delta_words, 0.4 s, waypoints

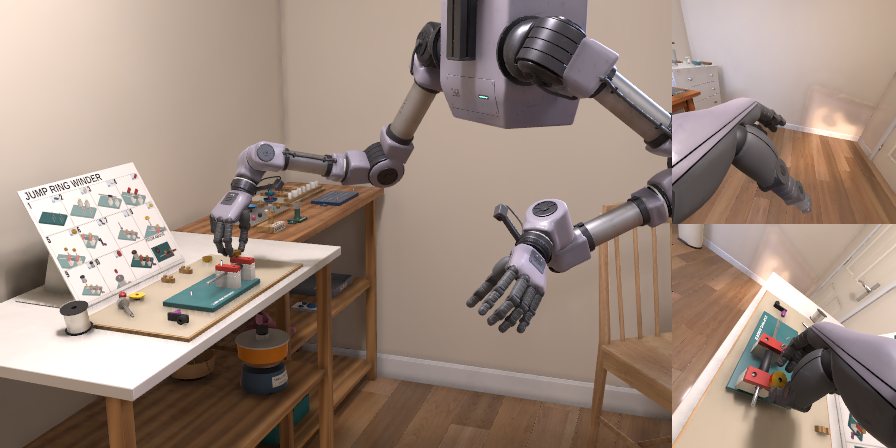R -251 521 1890, -1 100 1, -53 0 -85, 31, tips 15 23 124, 23 70 126, 5 70 125, -11 40 66, -27 38 59. L 230 454 1266, -71 69 -17, -7 17 98, 96, tips 15 12 123, 26 -105 124, 5 -106 125, -16 -106 122, -40 -102 103. Base. Camera 619, 0 24 97, 100 2 0

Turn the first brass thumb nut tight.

R away 2 ccw 52 tipright 1 close 1t500500500i500500500m500500500r500500500l500500500 L right 0 tipaway 0 B500500500
